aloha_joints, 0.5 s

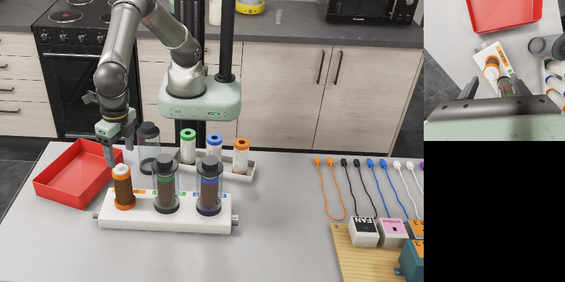R joints 28 40 30 71 -20 73 -65, 643 -112 212, -1 0 -100, -92 40 0, 72. Torso joints 579. Base. Camera 1514 161 911, -81 -3 -59, -5 100 2
[0.483, 0.707, 0.520, 1.247, -0.348, 1.280, -1.131, 0.65, 0.579, 0.000, 0.000, 0.000]

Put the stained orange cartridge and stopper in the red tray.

[0.449, 0.767, 0.453, 1.293, -0.343, 1.155, -0.788, 0.65, 0.579, 0.000, 0.000, 0.000]
